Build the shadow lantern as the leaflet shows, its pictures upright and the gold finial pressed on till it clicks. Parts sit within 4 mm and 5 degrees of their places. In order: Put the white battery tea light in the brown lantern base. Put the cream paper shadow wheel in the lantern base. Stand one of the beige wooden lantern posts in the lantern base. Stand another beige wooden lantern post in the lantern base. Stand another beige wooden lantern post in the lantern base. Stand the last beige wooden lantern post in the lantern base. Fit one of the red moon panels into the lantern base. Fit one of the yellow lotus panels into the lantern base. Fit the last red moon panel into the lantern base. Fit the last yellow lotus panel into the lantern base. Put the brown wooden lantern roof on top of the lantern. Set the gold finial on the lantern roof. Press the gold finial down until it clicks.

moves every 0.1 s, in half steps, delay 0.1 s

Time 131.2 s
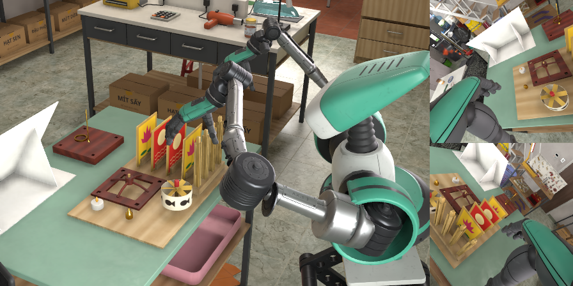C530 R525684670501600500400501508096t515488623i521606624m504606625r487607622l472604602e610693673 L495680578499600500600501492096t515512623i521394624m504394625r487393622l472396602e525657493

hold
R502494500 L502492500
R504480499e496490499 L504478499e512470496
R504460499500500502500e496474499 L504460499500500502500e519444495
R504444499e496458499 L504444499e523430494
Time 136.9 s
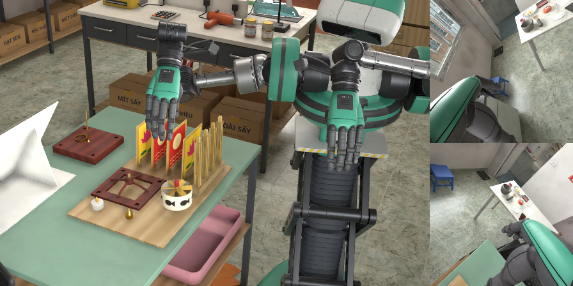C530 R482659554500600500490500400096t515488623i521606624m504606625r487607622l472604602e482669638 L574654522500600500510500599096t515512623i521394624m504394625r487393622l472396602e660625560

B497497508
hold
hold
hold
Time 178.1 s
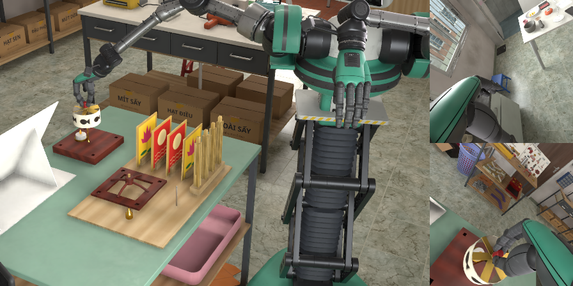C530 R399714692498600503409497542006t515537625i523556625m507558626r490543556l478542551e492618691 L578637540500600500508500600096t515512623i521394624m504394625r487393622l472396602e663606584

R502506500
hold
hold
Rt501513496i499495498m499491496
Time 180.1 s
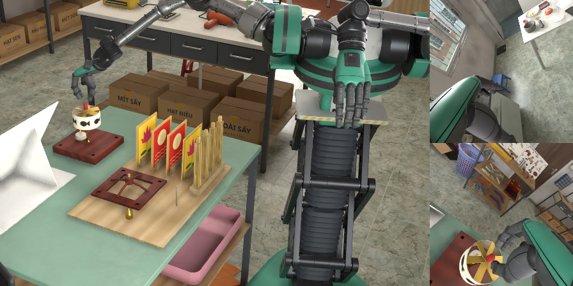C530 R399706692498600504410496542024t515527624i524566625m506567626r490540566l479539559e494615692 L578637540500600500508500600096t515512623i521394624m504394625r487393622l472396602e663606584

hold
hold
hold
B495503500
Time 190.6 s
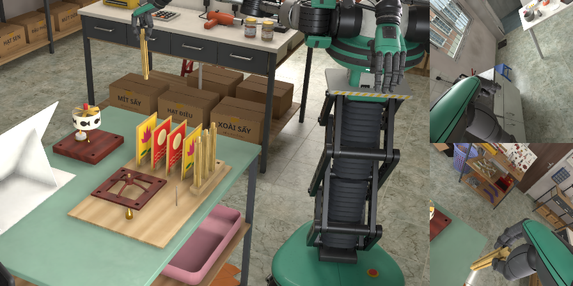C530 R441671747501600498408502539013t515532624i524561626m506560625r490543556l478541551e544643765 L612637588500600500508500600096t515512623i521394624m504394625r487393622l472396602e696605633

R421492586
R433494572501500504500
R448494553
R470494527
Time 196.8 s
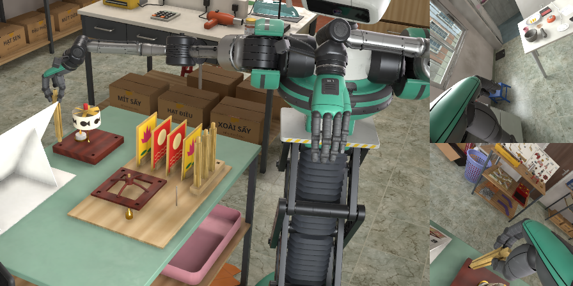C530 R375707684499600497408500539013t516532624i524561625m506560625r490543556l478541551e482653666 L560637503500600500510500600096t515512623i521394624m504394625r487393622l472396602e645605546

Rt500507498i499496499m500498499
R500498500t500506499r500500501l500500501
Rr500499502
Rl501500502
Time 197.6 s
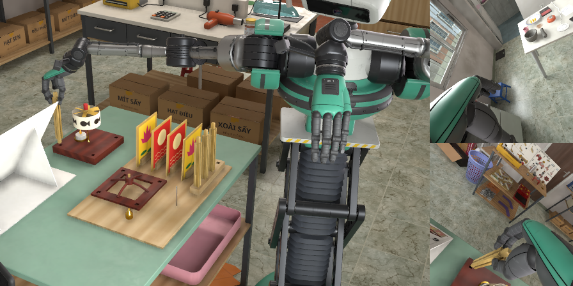C530 R375708684498600498407499536014t515532625i524561625m506560625r490542558l479541553e483654666 L560637503500600500510500600096t515512623i521394624m504394625r487393622l472396602e645605546

R502506498
R500506500
R500508500
R500506500
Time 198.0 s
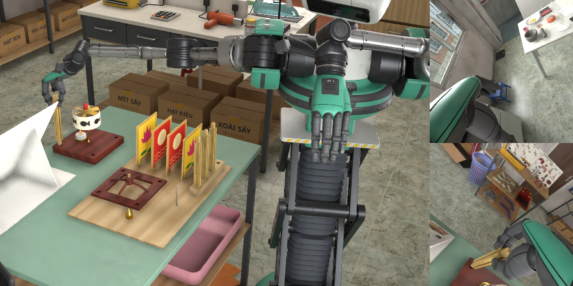C530 R375710683498600499406499533014t515532625i524561625m506560625r490542558l479541553e483655666 L560637503500600500510500600096t515512623i521394624m504394625r487393622l472396602e645605546

Rt500507498i499496499
Rt501508498
Rt501509497m500497499r500500499l500500499
Ri499495499r500501499
R500498500t501508498r500501498
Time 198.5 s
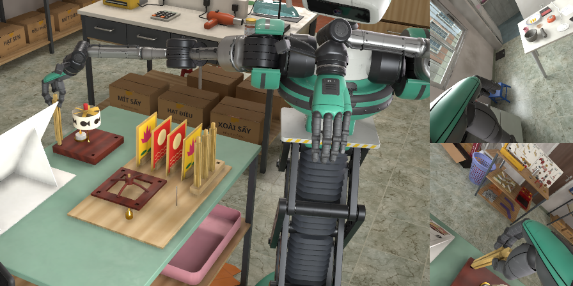C530 R375710683498600499406499533013t515532624i524561625m506560625r490542558l479541553e482655665 L560637503500600500510500600096t515512623i521394624m504394625r487393622l472396602e645605546

R500494500l500500499
R500494500500498498500t501507498
R500496500500496498500t500505499i500496499m501498500r500500501
Rl501500501
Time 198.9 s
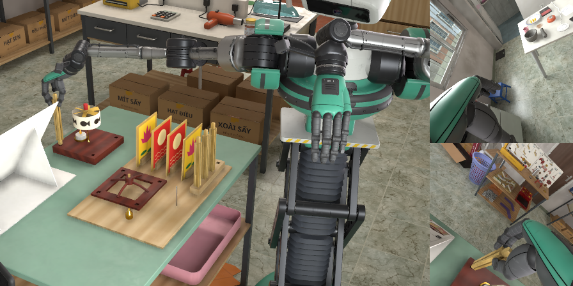C530 R375710683499600499406499533013t515532624i524561626m506560625r490543556l478541551e482655665 L560637503500600500510500600096t515512623i521394624m504394625r487393622l472396602e645605546

Rr500499502
Rm500497499
hold
R500498500500498500500t501506499m499495498l500499501
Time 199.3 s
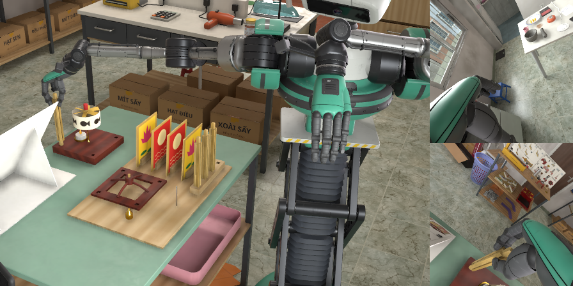C530 R375710683499600498405500532011t515533624i524558625m507561626r490542558l479541552e482655665 L560637503500600500510500600096t515512623i521394624m504394625r487393622l472396602e645605546

R500498500502492502500
R502498498505484503500
R502498498505480503500
R502498498505480503500
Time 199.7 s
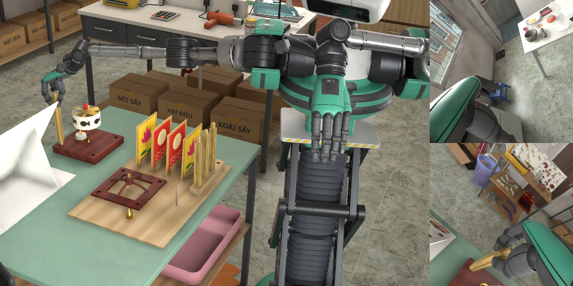C530 R375709683498600500404498526010t516534625i524558625m506561626r490542558l478540553e483655666 L560637503500600500510500600096t515512623i521394624m504394625r487393622l472396602e645605546

R502500500503488504500
hold
hold
Rt499505499
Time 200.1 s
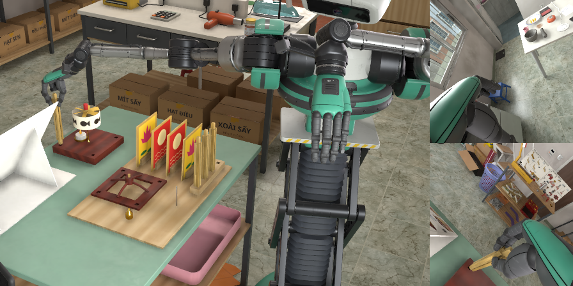C530 R375709683496600502402496517010t516534625i524558625m506561626r490542558l478540553e484656667 L560637503500600500510500600096t515512623i521394624m504394625r487393622l472396602e645605546

hold
hold
hold
hold
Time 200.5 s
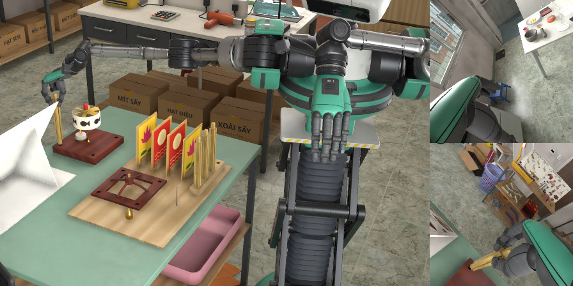C530 R375710683496600502402496517010t516534625i524558625m506561626r490542558l478540553e484656667 L560637503500600500510500600096t515512623i521394624m504394625r487393622l472396602e645605546

R502500500t498505498
hold
hold
hold
R500498500500490500500t500503499m500496498r500500501l500500501
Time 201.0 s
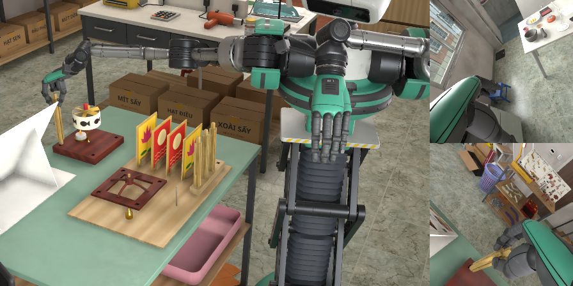C530 R375710683496600502402496517010t515534624i524558625m506561626r490542558l478540553e484656667 L560637503500600500510500600096t515512623i521394624m504394625r487393622l472396602e645605546

R502498500498482502500
R502498500498484502500r500500502
Rl501500501
hold
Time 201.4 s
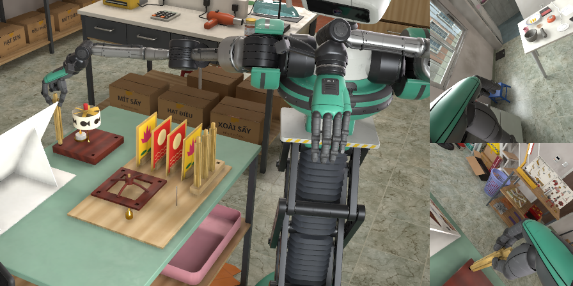C530 R375710683495600501401495509011t515533624i524557625m506560626r490542559l478540554e484657667 L560637503500600500510500600096t515512623i521394624m504394625r487393622l472396602e645605546

hold
R500500498498500500500
R500500498496500499500
R500502500496500499500
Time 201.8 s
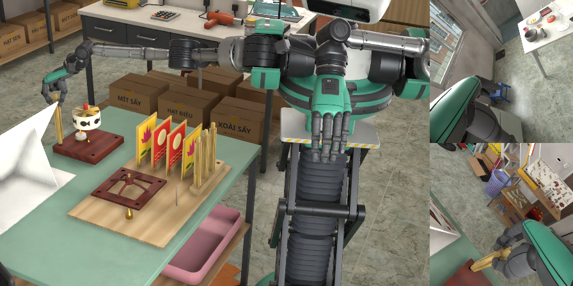C530 R375710683495600500400495508011t515533624i524557625m506560626r490542560l479540555e484657667 L560637503500600500510500600096t515512623i521394624m504394625r487393622l472396602e645605546

R500502502
R500506500
R500508500
R500508500
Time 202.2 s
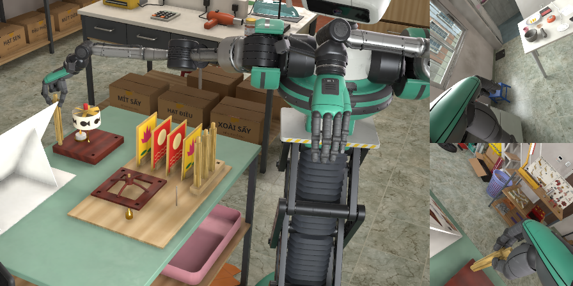C530 R375710683496600498400496508011t515533624i524557625m506560626r490542560l479540555e484657666 L560637503500600500510500600096t515512623i521394624m504394625r487393622l472396602e645605546

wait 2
R500498500
hold
R500506500
R500514500
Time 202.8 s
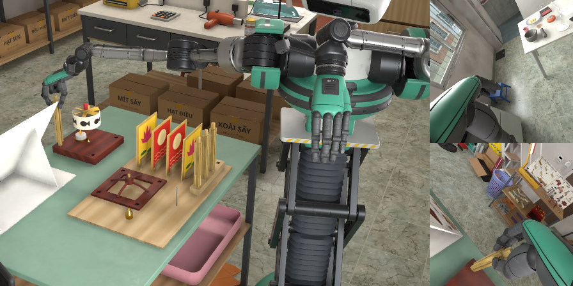C530 R375711683496600498400496508011t515533624i524557625m506560626r490542560l479540555e483657665 L560637503500600500510500600096t515512623i521394624m504394625r487393622l472396602e645605546

R500518500
R502518500
R502512500
hold
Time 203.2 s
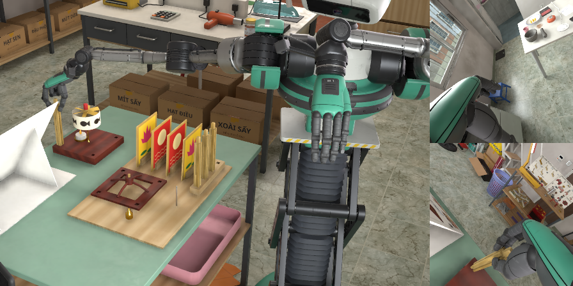C530 R375715682496600498400496508011t515533624i524557625m506560626r490542560l479540555e483658664 L560637503500600500510500600096t515512623i521394624m504394625r487393622l472396602e645605546

hold
Rt499502500m500498500
Rt500501500m500499500
Rt500499500i500501500m500501500
Rt500498500i500502500m500502500
Rt500497500i500503500m500503500
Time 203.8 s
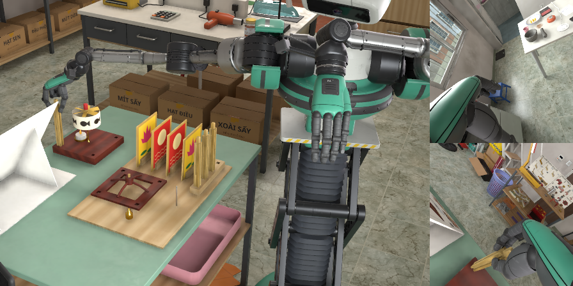C530 R375715683496600498400496508012t516532625i524558625m506561626r490542560l479540555e483658664 L560637503500600500510500600096t515512623i521394624m504394625r487393622l472396602e645605546

Rt500497500i500504500m500503500
Rt500494500i500508501m500506500r500500502l500500502
Rr500498503l500499503
Ri500506501r500498503l500499504
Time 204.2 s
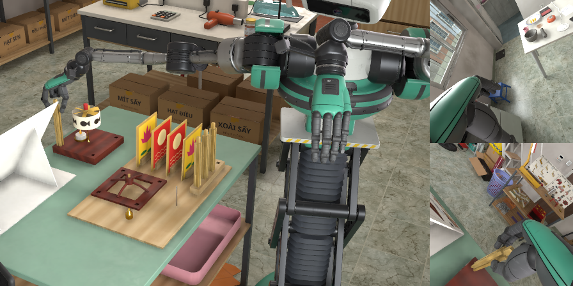C530 R375715683496600498400496508023t515527625i524564625m506566626r490542561l479540556e483659664 L560637503500600500510500600096t515512623i521394624m504394625r487393622l472396602e645605546

Ri500503500r500499503
hold
Rr500500502l500500501
R500490500
R500474500
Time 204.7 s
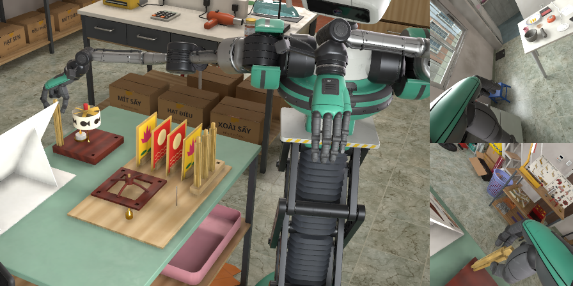C530 R375715683496600498400496508028t515525625i524568626m506568626r490540565l479539559e483659664 L560637503500600500510500600096t515512623i521394624m504394625r487393622l472396602e645605546

R500452502
R500428502
R500418500
R500424498
